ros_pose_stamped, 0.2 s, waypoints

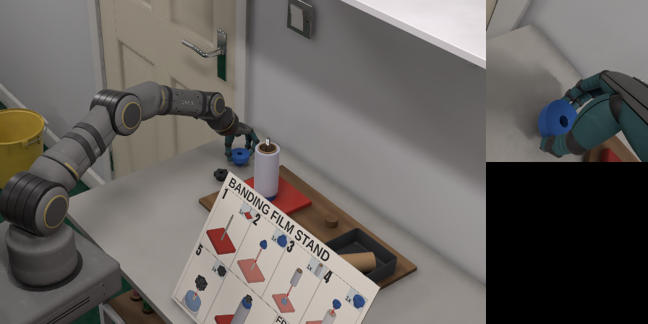R 705 69 884, 0 0 -100, 99 -17 0, 45, tips 13 8 105, 18 65 105, 3 66 105. Camera -574 -1113 2050, 61 56 -57, 68 -73 2
pose: {position: {x: 0.7050, y: 0.0689, z: 0.8836}, orientation: {x: 0.763, y: 0.646, z: 0.002, w: 0.001}}
gripper: {position: 0.0446}
thumb: {thumb_x: 0.0129, thumb_y: 0.0079, thumb_z: 0.1046}
index: {index_x: 0.0184, index_y: 0.0646, index_z: 0.1053}
middle: {middle_x: 0.0031, middle_y: 0.0656, middle_z: 0.1049}

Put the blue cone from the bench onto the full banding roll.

pose: {position: {x: 0.6895, y: 0.0270, z: 1.0036}, orientation: {x: 0.766, y: 0.642, z: 0.001, w: -0.001}}
gripper: {position: 0.0301}
thumb: {thumb_x: 0.0146, thumb_y: 0.0295, thumb_z: 0.1016}
index: {index_x: 0.0177, index_y: 0.0503, index_z: 0.1026}
middle: {middle_x: 0.0033, middle_y: 0.0574, middle_z: 0.1032}
